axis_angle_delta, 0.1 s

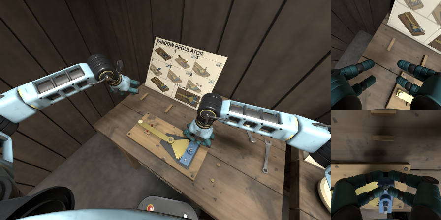R 404 -81 850, 0 0 -100, -39 -92 0, 7, tips 19 -12 109, 19 12 109, -19 11 109, -19 -11 110. L 561 267 945, 49 -4 -87, 6 -99 8, 40, tips 19 28 112, 19 -28 112, -19 -28 112, -19 28 112. Base. Camera 129 13 1369, 62 10 -77, 17 -99 0

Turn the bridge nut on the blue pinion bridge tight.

right position: 0.1 1.1 0.1; rotation: 0.00 0.00 1.00 35.5; index: 0.0 0.0 0.0; middle: 0.0 0.0 0.0; ring: 0.0 0.0 0.0
left position: 0.0 0.0 0.0; gripper: 4.0; thumb: 0.0 0.1 0.0; index: 0.0 0.0 0.0; middle: 0.0 -0.1 0.0; ring: 0.0 0.0 0.0
base: 0.0 0.0 0.0
